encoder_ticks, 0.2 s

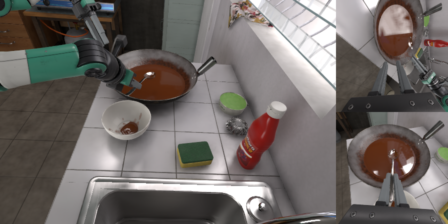R joints -18 7 86 -148 63 -52, 368 40 116, 32 60 -73, 88 -47 1, 9. L joints 41 -17 127 -141 103 25, 242 214 173, 45 -43 -79, 66 -43 61, 24. Torso joints 559. Base. Camera 416 -484 513, 9 71 -70, 100 -5 7
1846,2124,3022,369,2760,1456,9,2520,1860,3490,444,3218,2330,24,559,0,0,2048

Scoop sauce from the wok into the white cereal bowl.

1726,2257,2889,245,2757,1612,0,2521,1861,3489,445,3220,2329,24,559,0,0,2048
